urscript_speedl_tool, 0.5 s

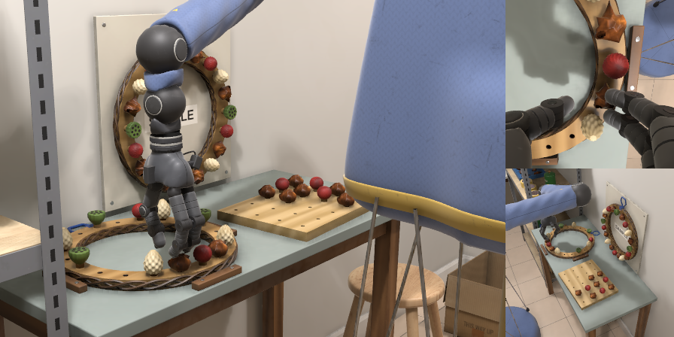R -154 473 1294, 2 100 -3, 71 -3 -70, 39, tips 0 -32 177, 15 29 176, -15 30 178. Base. Camera 546, 0 25 97, 100 0 0

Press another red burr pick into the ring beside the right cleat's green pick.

speedl(in_tool([0.134, -0.016, -0.081, 0.00, -0.01, 0.37]), a=5)
rq_move(180)
set_thumb([0.000, 0.000, 0.000])
set_index([0.000, -0.002, -0.002])
set_middle([0.000, -0.001, -0.002])
set_base([0.000, 0.000, 0.000])
